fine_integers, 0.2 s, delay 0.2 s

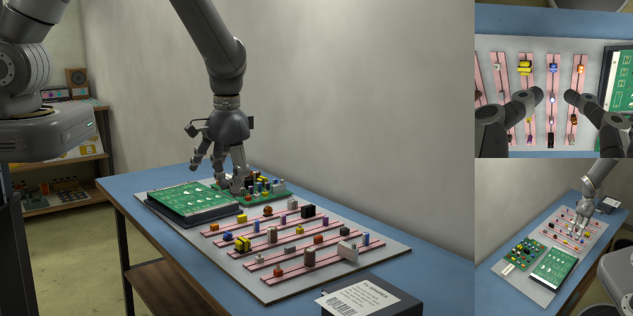R 493 44 958, -2 3 -100, -55 84 3, 28, tips 0 -27 176, 30 125 157, 0 24 178, -30 119 162. Base. Camera 580 -985 1301, -6 96 -27, 100 5 -3
49285,4416,95777,8921,-29992,-491,2808,0,-2700,17619,3034,12452,15695,0,2438,17788,-3034,11886,16205,0,0,0

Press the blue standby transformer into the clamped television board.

49269,4389,92291,8917,-29989,-492,2810,0,-2686,17635,3034,12444,15703,0,2448,17782,-3034,12443,15645,-7,0,5
